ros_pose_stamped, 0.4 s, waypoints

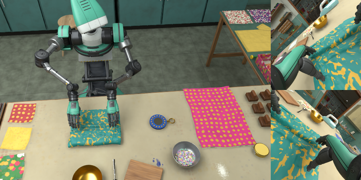R 726 -100 910, 19 0 -98, 98 0 19, 96, tips 15 -9 124, 21 102 125, 4 102 125, -13 103 122, -28 101 104. L 734 113 908, 19 0 -98, -98 0 -19, 96, tips 15 9 124, 21 -102 126, 4 -102 125, -13 -102 122, -28 -101 104. Base. Camera 1689 161 2270, -66 8 -75, 10 100 1
right_pose: {position: {x: 0.7259, y: -0.1003, z: 0.9101}, orientation: {x: 0.705, y: 0.703, z: 0.069, w: 0.068}}
right_gripper: {position: 0.0956}
right_thumb: {thumb_x: 0.0151, thumb_y: -0.0087, thumb_z: 0.1238}
right_index: {index_x: 0.0213, index_y: 0.1018, index_z: 0.1249}
right_middle: {middle_x: 0.0045, middle_y: 0.1020, middle_z: 0.1255}
right_ring: {ring_x: -0.0125, ring_y: 0.1029, ring_z: 0.1216}
right_little: {little_x: -0.0279, little_y: 0.1010, little_z: 0.1042}
left_pose: {position: {x: 0.7345, y: 0.1131, z: 0.9085}, orientation: {x: -0.704, y: 0.703, z: -0.067, w: 0.070}}
left_gripper: {position: 0.0958}
left_thumb: {thumb_x: 0.0150, thumb_y: 0.0088, thumb_z: 0.1241}
left_index: {index_x: 0.0215, index_y: -0.1018, index_z: 0.1255}
left_middle: {middle_x: 0.0042, middle_y: -0.1022, middle_z: 0.1250}
left_ring: {ring_x: -0.0127, ring_y: -0.1022, ring_z: 0.1219}
left_little: {little_x: -0.0275, little_y: -0.1007, little_z: 0.1042}
base: {forward: 0.0000, left: 0.0000, turn_left: 0.000}

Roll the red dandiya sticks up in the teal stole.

right_pose: {position: {x: 0.7370, y: -0.1005, z: 0.9148}, orientation: {x: 0.702, y: 0.700, z: 0.090, w: 0.092}}
right_gripper: {position: 0.0952}
right_thumb: {thumb_x: 0.0151, thumb_y: -0.0082, thumb_z: 0.1247}
right_ring: {ring_x: -0.0125, ring_y: 0.1030, ring_z: 0.1216}
right_little: {little_x: -0.0275, little_y: 0.1013, little_z: 0.1044}
left_pose: {position: {x: 0.7462, y: 0.1136, z: 0.9133}, orientation: {x: -0.702, y: 0.701, z: -0.090, w: 0.094}}
left_gripper: {position: 0.0954}
left_thumb: {thumb_x: 0.0152, thumb_y: 0.0081, thumb_z: 0.1245}
left_index: {index_x: 0.0214, index_y: -0.1018, index_z: 0.1258}
left_middle: {middle_x: 0.0042, middle_y: -0.1020, middle_z: 0.1250}
left_ring: {ring_x: -0.0126, ring_y: -0.1024, ring_z: 0.1219}
left_little: {little_x: -0.0277, little_y: -0.1018, little_z: 0.1037}
base: {forward: -0.0001, left: 0.0000, turn_left: 0.000}
